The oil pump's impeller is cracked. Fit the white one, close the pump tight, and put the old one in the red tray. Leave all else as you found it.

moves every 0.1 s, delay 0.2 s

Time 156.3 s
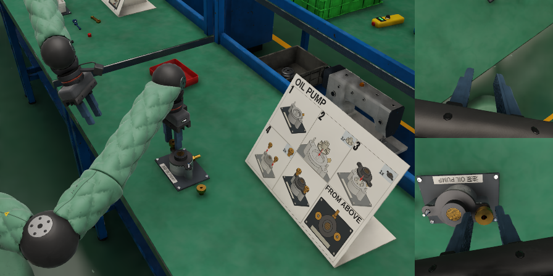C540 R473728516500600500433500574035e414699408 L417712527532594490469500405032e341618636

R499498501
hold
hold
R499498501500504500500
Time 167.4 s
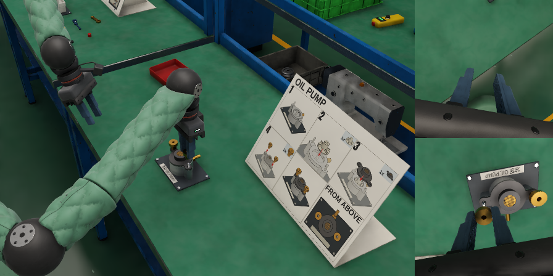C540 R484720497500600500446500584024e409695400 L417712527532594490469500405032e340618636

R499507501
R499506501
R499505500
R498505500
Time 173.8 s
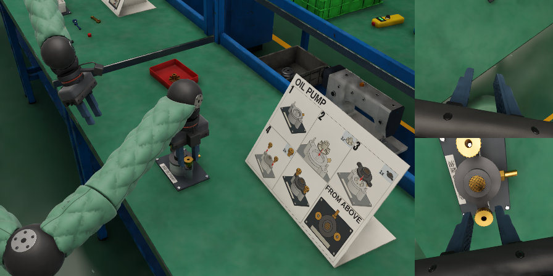C540 R485728497500600500578500563034e409698399 L417712527532594490469500405032e341617636

R499497501500441500500
R498498500499441500500
R499498500499441500500
R499499501500445500500
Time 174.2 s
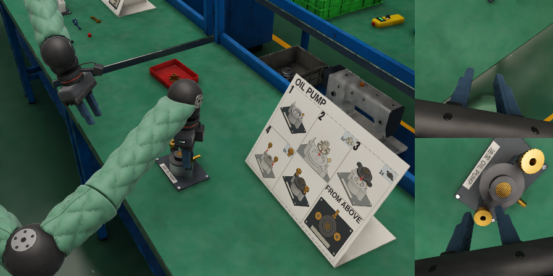C540 R485727497500600500505500600034e409698399 L417712527532594490469500405032e341617636

R499498501500464500500
hold
hold
R498498501500500500466
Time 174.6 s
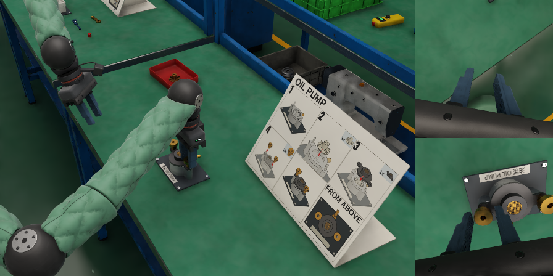C540 R485728497500600500445500583034e409699399 L417712527532594490469500405032e341617636

hold
hold
hold
R498498501500504500500e502499504 Le505506499
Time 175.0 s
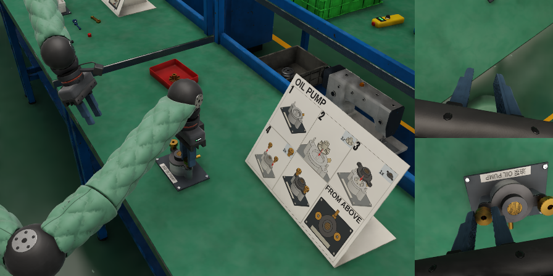C540 R485727497500600500445500583023e409699399 L417712527532594490469500405032e341617636

R498498501500524500500e503499505
R498498501500545500500
R498498501500556500500
R498498501500559500500
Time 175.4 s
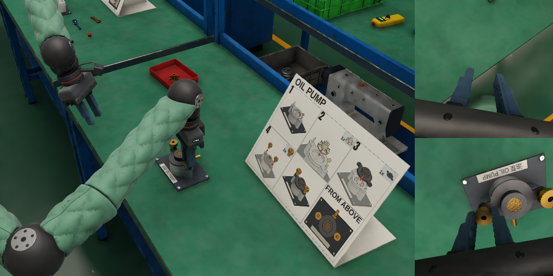C540 R485727497500600500464500593023e409698399 L417712527532594490469500405032e341618636

R498498501500559500500
R498498502500560500500e503499505
R498498502500560499500
R498498502500561499500
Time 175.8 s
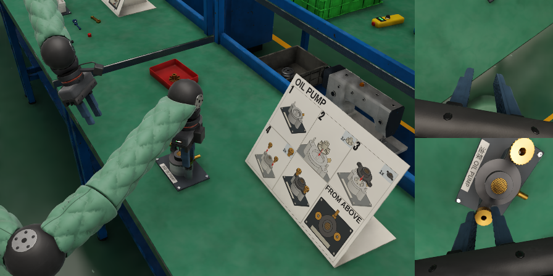C540 R485727497500600500543500590023e409698399 L417712527532594490469500405032e340618636

R499498501500559500500
R499498502500560500500
R499498502500560499500
R499498502500560499500e503501505
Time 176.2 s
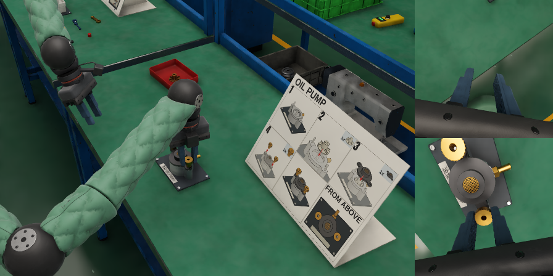C540 R485728496500600500596500528023e409698399 L417712527532594490469500405032e341618636

R499498502500559499500
R499498502500559499500
R499499502500560499500
R499499502500559499500e503501505
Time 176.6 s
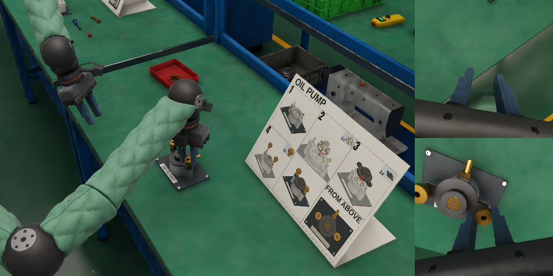C540 R485728497500600500585500447023e409698399 L417712527532594490469500405032e341618636

R499499502500560499500
R499499502500560499500
R499499501500560500500
R499499501500560500500e502501503
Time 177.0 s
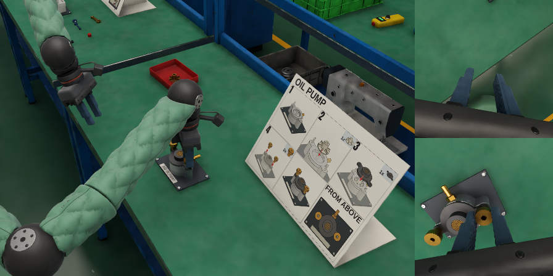C540 R485728497500600500517500402023e409698399 L417712527532594490469500405032e340618636

R499499501500559499500
R499499501500559500500
R499499501500560500500
R499499502500560500500
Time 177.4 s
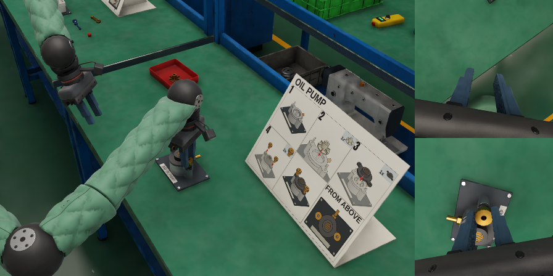C540 R485728497500600500439500421023e409697399 L417712527532594490469500405032e341617636

R499499501500559500500e502500504
R499499501500555500500
R499499501500535500500
R499499501500515500500
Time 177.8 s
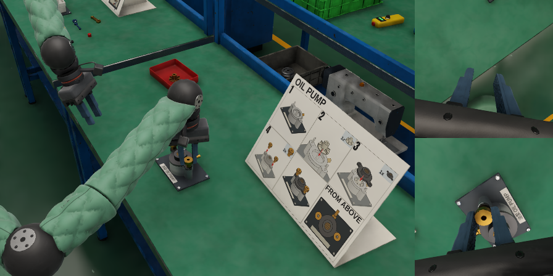C540 R485728497500600500400500493023e409698399 L417712527532594490469500405032e341617636

hold
hold
R499499501500500500511
hold
hold
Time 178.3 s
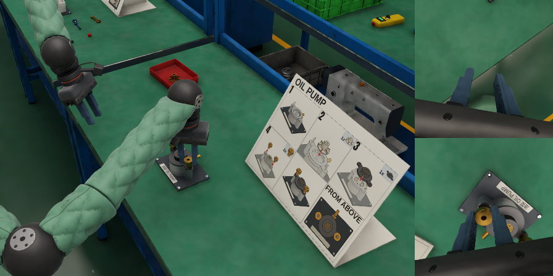C540 R485728497500600500401500515023e409697399 L417712527532594490469500405032e340618636

hold
R498497500500496500500
R498497500500477500500
R498497501500455500500
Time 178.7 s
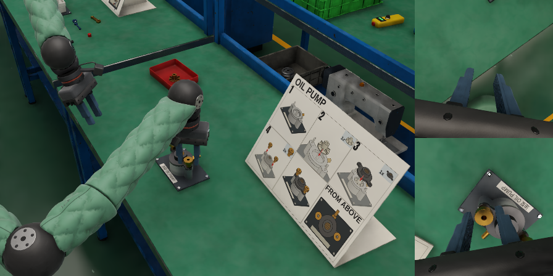C540 R485728497500600500401500515034e409698399 L417712527532594490469500405032e340618636

R499498501500444500500
R499498501500442499500
R499498500500442499500e502501503
R499498500500440500500
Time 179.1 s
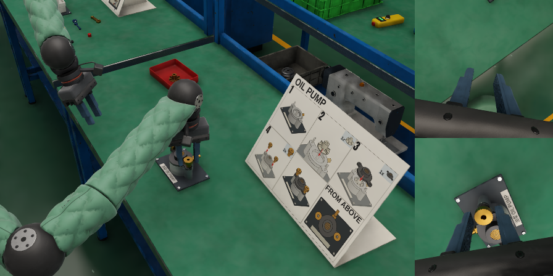C540 R485728497500600500407500463034e409698399 L417712527532594490469500405032e340618636

R498497500500441500500
R498499501500441500500
R499498501500441500500e503501505 Le505506499
R499498501500440500500
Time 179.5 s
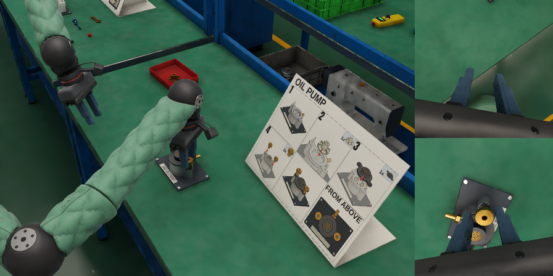C540 R485728497500600500465500406034e409698399 L417712527532594490469500405032e341617636

R499497500500441500500
R498497500500442499500
R499498501500441500500
R499498501500441500500e503500505
